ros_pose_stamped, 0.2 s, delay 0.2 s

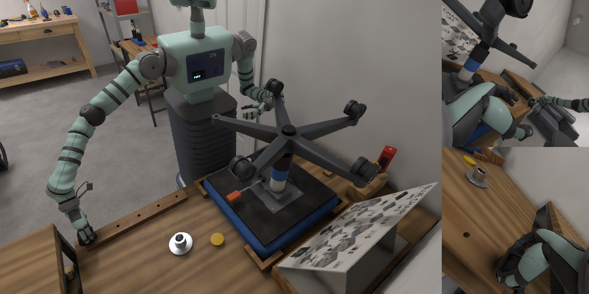R 406 -662 68, 0 0 -100, 100 6 0, 46, tips 13 8 104, 18 66 106, 3 67 105. L 269 102 268, -42 -90 -9, -91 42 0, 50, tips 12 -8 105, 18 -71 105, 3 -70 105. Base. Camera 1055 -439 839, -68 36 -64, 49 87 -3
right_pose: {position: {x: 0.4063, y: -0.6623, z: 0.0681}, orientation: {x: 0.685, y: 0.729, z: 0.001, w: 0.000}}
right_gripper: {position: 0.0463}
right_thumb: {thumb_x: 0.0126, thumb_y: 0.0077, thumb_z: 0.1043}
right_index: {index_x: 0.0176, index_y: 0.0659, index_z: 0.1056}
right_middle: {middle_x: 0.0034, middle_y: 0.0672, middle_z: 0.1054}
left_pose: {position: {x: 0.2687, y: 0.1017, z: 0.2677}, orientation: {x: 0.396, y: -0.621, z: 0.362, w: 0.571}}
left_gripper: {position: 0.0497}
left_thumb: {thumb_x: 0.0124, thumb_y: -0.0084, thumb_z: 0.1045}
left_index: {index_x: 0.0179, index_y: -0.0708, index_z: 0.1054}
left_middle: {middle_x: 0.0032, middle_y: -0.0705, middle_z: 0.1054}
base: {forward: 0.0000, left: 0.0000, turn_left: 0.000}

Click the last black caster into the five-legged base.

right_pose: {position: {x: 0.4061, y: -0.6624, z: 0.0681}, orientation: {x: 0.685, y: 0.729, z: 0.001, w: 0.000}}
right_gripper: {position: 0.0276}
right_thumb: {thumb_x: 0.0138, thumb_y: 0.0315, thumb_z: 0.1007}
right_index: {index_x: 0.0172, index_y: 0.0523, index_z: 0.1029}
right_middle: {middle_x: 0.0033, middle_y: 0.0580, middle_z: 0.1038}
left_pose: {position: {x: 0.2686, y: 0.1017, z: 0.2678}, orientation: {x: 0.395, y: -0.621, z: 0.362, w: 0.572}}
left_gripper: {position: 0.0502}
left_thumb: {thumb_x: 0.0126, thumb_y: -0.0083, thumb_z: 0.1045}
left_index: {index_x: 0.0177, index_y: -0.0712, index_z: 0.1059}
left_middle: {middle_x: 0.0032, middle_y: -0.0702, middle_z: 0.1048}
